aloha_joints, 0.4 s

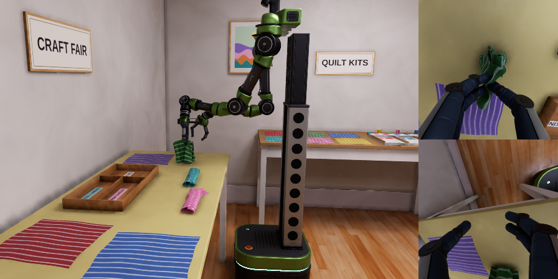R joints -8 -11 106 -20 -43 -152, 511 -196 907, 26 0 -97, -95 20 -25, 60, tips 0 -39 145, 12 37 146, -12 38 147. L joints -21 21 76 -40 -109 -78, 560 105 936, 0 1 -100, -1 100 1, 0, tips 0 6 146, 12 -6 147, -12 -6 147. Torso joints 749. Base. Camera 250 2167 1326, 8 -98 -18, -100 -8 1
[-0.373, 0.365, 1.331, -0.691, -1.909, -1.353, 0.00, 0.000, 0.006, 0.146, 0.012, -0.006, 0.147, -0.012, -0.006, 0.147, -0.131, -0.200, 1.851, -0.351, -0.743, -2.648, 0.48, 0.000, -0.039, 0.145, 0.012, 0.037, 0.146, -0.012, 0.038, 0.147, 0.749, 0.000, 0.000, 0.000]

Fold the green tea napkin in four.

[-0.295, 0.334, 1.355, -0.699, -1.854, -1.411, 0.00, 0.000, -0.011, 0.137, 0.012, 0.007, 0.141, -0.012, 0.009, 0.141, -0.131, -0.200, 1.851, -0.351, -0.743, -2.648, 0.48, 0.000, -0.040, 0.145, 0.012, 0.038, 0.146, -0.012, 0.039, 0.147, 0.749, 0.000, 0.000, 0.000]
